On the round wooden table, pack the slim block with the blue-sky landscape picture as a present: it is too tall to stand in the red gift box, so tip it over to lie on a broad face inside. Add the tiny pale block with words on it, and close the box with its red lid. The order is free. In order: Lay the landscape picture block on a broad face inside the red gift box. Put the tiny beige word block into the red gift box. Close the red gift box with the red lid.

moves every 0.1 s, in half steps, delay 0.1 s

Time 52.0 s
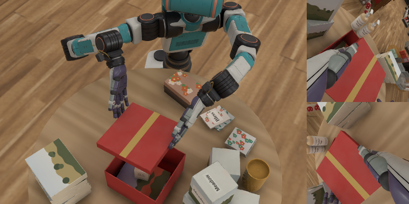C553 R485740431571519432457588479026t555604574i527641592m504649597r483641593l460620581e421760515 L510739416404523517500440580026t556396575i527359591m504350597r482358592l460380581e591743498

R510500497 L481502512r500507507
R510508499491496491500 L481508514501504506500l500506507e512506497
R510514501487496491500r500490510 L479514516499506506500m500503503r500506506e520506500
R510516501487498491500 L480516518499506506500m500502503r500507506
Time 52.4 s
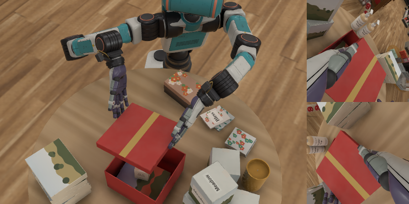C553 R484741431571518432457588478026t555604574i527641592m505649598r483641593l460620581e421761516 L510740416404523516499441581026t556396575i527359591m504351598r482359593l460380582e592742498

R508514503487498489500m499492509 L478512520499504506500r500507507l500506506
R508520503489496491500 L478518518499504506500m500502502r500508508
R510520501489496491500 L479520516499506506500m500504504r500507507
R510518499489498491500m499492508 L482520518501506506500m500505505r500507507l500503503
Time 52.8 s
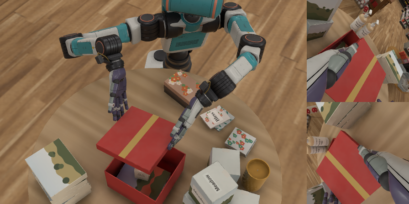C553 R484745432571513431458587474026t555604574i527641592m505650597r483641593l460620581e418763522 L510743417404525515499445584026t556396575i527359591m504351598r482359593l460381582e597743498

R510516499m499493508 L481520516m500503503
R512514497m499493508 L481520514m500501501
R512508497m499492508 L483516512r500506507l499503503
R512500497m499490510 Lm500501501l499503503
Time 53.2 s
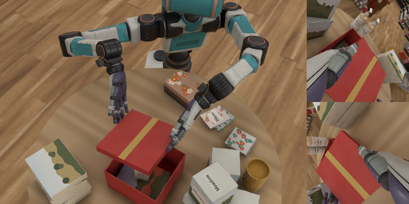C553 R483750433571511430458586472027t555604574i527641592m504650597r482641593l460620581e416765526 L509747418405526515499447585026t556396575i527359591m505351598r483359592l461380581e600745497

hold
Rm499492507
Rm499493507r501491510 Lm499502502
R506496499 L487502511l499504505
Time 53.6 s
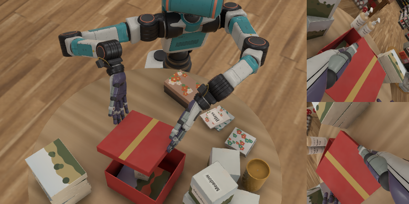C553 R484751433571511430459587472026t555604574i527641592m504649598r482640594l460620581e416765526 L509748418405526515499447585027t556396575i527359591m505350597r483358592l461379580e600746497

R495498507m499493507r501491509 L493502507
R483492514r501490510 L502498500m499502503r499507509
R475474516 L513494493m499501502
R477460516498496500500m499498502 L521484488m500499499l499503503
